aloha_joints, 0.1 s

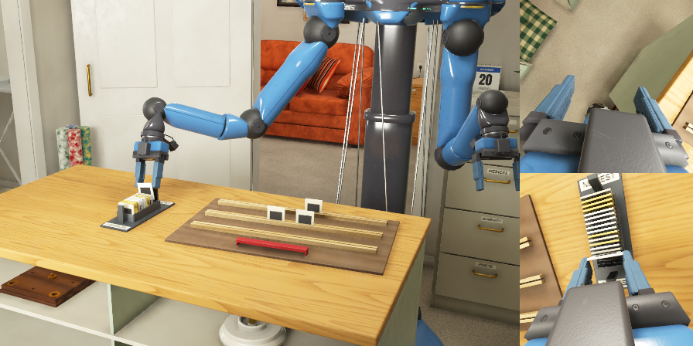R joints 50 34 75 23 -94 -37, 526 -617 80, 44 8 -90, -11 -98 -14, 49. L joints 21 -5 142 0 -109 0, 411 344 147, 45 17 -88, 36 -93 0, 94. Torso joints 698. Base. Camera 1997 205 629, -91 -30 -30, -31 95 1
[0.372, -0.081, 2.486, 0.004, -1.909, -0.004, 1.00, 0.876, 0.585, 1.307, 0.396, -1.645, -0.654, 0.52, 0.698, 0.000, 0.000, 0.000]

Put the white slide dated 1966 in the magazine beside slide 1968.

[0.372, -0.081, 2.486, 0.004, -1.909, -0.004, 1.00, 0.870, 0.566, 1.299, 0.374, -1.597, -0.674, 0.47, 0.698, 0.000, 0.000, 0.000]
